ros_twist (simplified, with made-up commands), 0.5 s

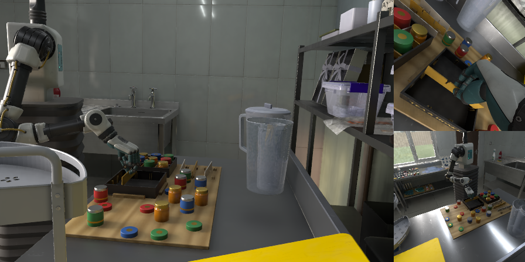R 355 -306 879, 7 1 -100, 98 -21 7, 0, tips 16 41 124, 21 54 124, 4 53 124, -10 40 66, -22 39 59. Base. Camera 355 -1533 1253, 20 96 -18, 98 -19 3

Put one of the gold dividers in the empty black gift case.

twist: {linear: {x: -0.001, y: 0.000, z: -0.008}, angular: {x: 0.00, y: 0.00, z: 0.00}}
gripper: {position: 0.000}
thumb: {thumb_x: 0.000, thumb_y: 0.000, thumb_z: 0.000}
index: {index_x: 0.000, index_y: 0.000, index_z: 0.000}
middle: {middle_x: 0.000, middle_y: 0.000, middle_z: 0.000}
ring: {ring_x: 0.000, ring_y: 0.000, ring_z: 0.000}
little: {little_x: 0.000, little_y: 0.000, little_z: 0.000}
cmd_vel: {linear: {x: 0.000, y: 0.000}, angular: {z: 0.000}}
